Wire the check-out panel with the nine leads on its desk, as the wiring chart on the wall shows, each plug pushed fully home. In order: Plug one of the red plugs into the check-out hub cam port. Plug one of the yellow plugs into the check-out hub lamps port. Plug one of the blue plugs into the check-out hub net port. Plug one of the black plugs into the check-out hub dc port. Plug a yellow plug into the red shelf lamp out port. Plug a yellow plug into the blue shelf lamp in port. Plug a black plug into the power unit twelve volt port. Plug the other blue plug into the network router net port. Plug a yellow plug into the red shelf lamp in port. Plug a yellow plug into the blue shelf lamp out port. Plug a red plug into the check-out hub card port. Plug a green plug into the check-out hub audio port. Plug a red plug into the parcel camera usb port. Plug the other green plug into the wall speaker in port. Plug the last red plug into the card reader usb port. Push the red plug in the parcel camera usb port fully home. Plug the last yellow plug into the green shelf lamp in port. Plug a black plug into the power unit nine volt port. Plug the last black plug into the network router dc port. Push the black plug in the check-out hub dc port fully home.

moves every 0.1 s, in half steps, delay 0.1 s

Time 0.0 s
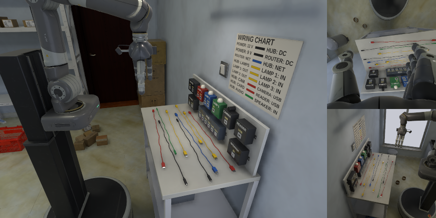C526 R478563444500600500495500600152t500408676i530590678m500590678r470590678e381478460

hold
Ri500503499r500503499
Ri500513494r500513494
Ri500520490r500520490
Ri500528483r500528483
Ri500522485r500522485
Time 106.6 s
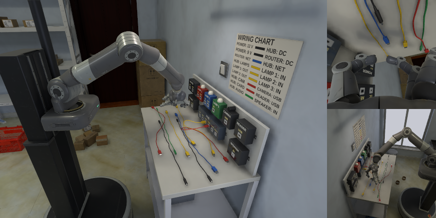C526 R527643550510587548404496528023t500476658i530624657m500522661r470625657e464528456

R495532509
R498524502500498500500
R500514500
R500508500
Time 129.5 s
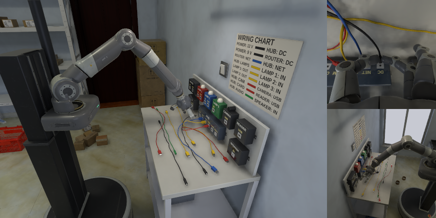C526 R550655533547587514481495598004t500483659i530594677m500509661r470594677e449525507

R517494504502504498500
R517498504
R515500504
R514500502
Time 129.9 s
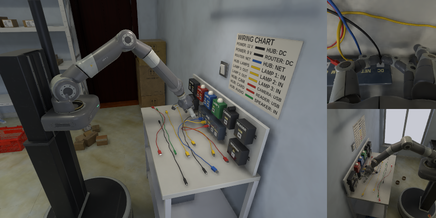C526 R553654534548587513483494598004t500483659i530594676m500509661r470594676e450526508

R514502502
R512502503
R512498501
Rt500510494m500486492r500501500
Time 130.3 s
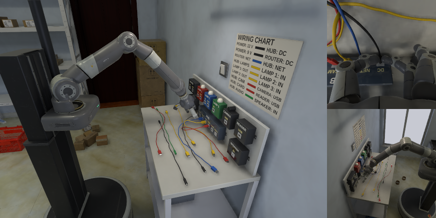C526 R556655535548587513483494598004t500483659i530594676m500509661r470594676e451529508

R506498499t500511493m500484491
Rt500513492m500482489
Rt500514491m500480487
R504498500500500498500t500516489m500477484
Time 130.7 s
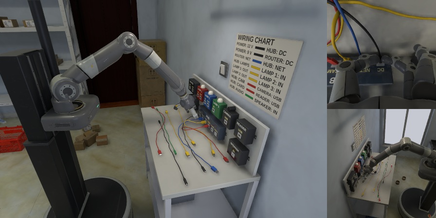C526 R556655535548587513483494598004t500483659i530594676m500509661r470595676e451529508

R504500500501502488500t500517488m500476483
R502500502501502478500
R502500500501502472500
R502498500501502472500t500516489m500478485r500499500
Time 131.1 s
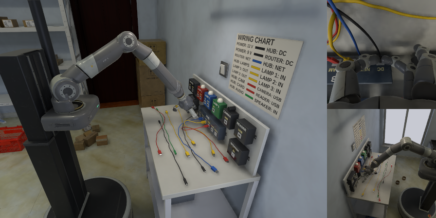C526 R556655535557581513483496598004t500483659i530594676m500509661r470595676e451528508

R502500502499502472500t500517489m500476484
R502502502499502474500t500516490m500478486
R504502502501502474500t500517489m500475483
R506502501501502474500
